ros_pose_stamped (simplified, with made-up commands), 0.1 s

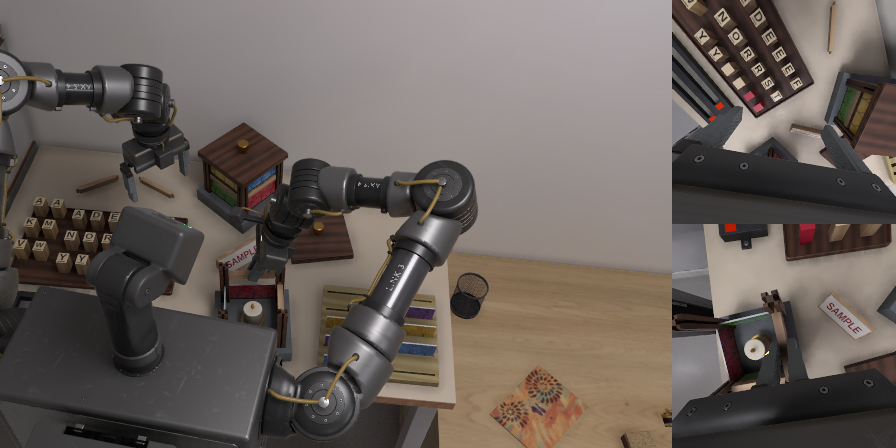R 426 -74 112, -8 33 -94, 97 24 0, 11. L 540 150 200, 0 0 -100, 78 -62 0, 110. Base. Camera -411 -260 1266, 65 3 -76, 15 -98 10
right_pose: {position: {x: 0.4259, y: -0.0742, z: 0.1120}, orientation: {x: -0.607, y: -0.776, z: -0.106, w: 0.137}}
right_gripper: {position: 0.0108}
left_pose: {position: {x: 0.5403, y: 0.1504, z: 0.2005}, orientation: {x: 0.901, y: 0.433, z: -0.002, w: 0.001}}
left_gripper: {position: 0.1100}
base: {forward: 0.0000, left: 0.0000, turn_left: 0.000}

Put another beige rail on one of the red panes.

right_pose: {position: {x: 0.4264, y: -0.0751, z: 0.0878}, orientation: {x: -0.607, y: -0.776, z: -0.107, w: 0.137}}
right_gripper: {position: 0.0000}
left_pose: {position: {x: 0.5404, y: 0.1498, z: 0.2005}, orientation: {x: 0.901, y: 0.433, z: -0.002, w: 0.001}}
